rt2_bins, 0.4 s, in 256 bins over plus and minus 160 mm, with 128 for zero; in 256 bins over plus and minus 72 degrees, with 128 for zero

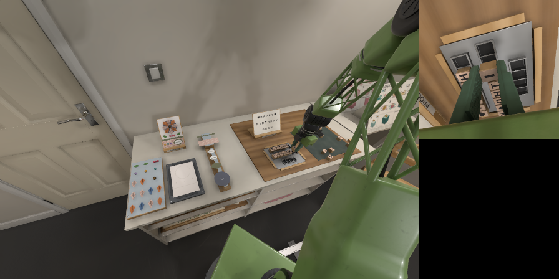R 714 85 50, 0 0 -100, -67 -74 0, 23. Base. Camera 8 236 687, 59 36 -73, 52 -85 0

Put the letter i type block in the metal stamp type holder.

0 128 129 122 128 128 128 255 128 128 128
